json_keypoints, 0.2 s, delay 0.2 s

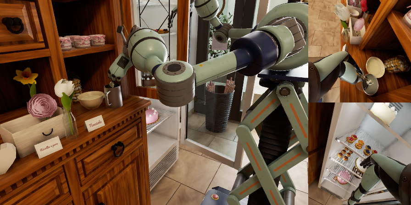R 605 -179 1282, 0 0 -100, 100 0 0, 96, tips 15 -12 123, 21 106 124, 4 106 125, -13 107 122. L 630 350 1091, 68 -39 -62, 0 -85 53, 0, tips 15 -40 124, 16 -55 125, 7 -45 62, -10 -43 55. Camera 22 911 1296, 54 -75 -38, -82 -57 -3
{"right": {"points": [604.8, -178.2, 1401.7, 546.8, -178.5, 1281.7, 662.8, -178.8, 1281.7], "thumb": [14.9, -12.0, 123.1], "index": [21.1, 105.6, 124.2], "middle": [3.9, 106.3, 125.3], "ring": [-12.6, 106.7, 121.6]}, "left": {"points": [547.9, 396.1, 1165.7, 629.9, 341.2, 1096.6, 629.9, 358.2, 1086.0], "thumb": [15.1, -40.1, 124.4], "index": [16.2, -54.8, 125.1], "middle": [6.5, -44.8, 62.4], "ring": [-10.1, -43.1, 55.3]}}

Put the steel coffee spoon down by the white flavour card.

{"right": {"points": [604.8, -178.4, 1401.6, 546.8, -178.6, 1281.6, 662.8, -178.8, 1281.6]}, "left": {"points": [537.3, 406.4, 1152.6, 625.7, 348.1, 1095.3, 623.2, 361.9, 1080.9], "thumb": [17.0, -53.2, 119.1], "index": [19.0, -42.0, 120.1], "middle": [6.5, -44.3, 63.3], "ring": [-10.0, -43.1, 55.2]}}
